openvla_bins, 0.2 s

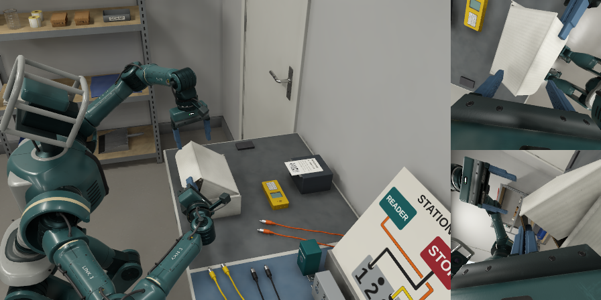R -105 98 1253, -22 -55 80, 57 60 57, 2. L -101 -30 1314, 11 85 52, -90 30 -31, 89. Base. Camera 1796, 0 -82 -57

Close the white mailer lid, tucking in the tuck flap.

130 131 131 134 141 109 0 131 140 120 135 140 152 205 128 128 128
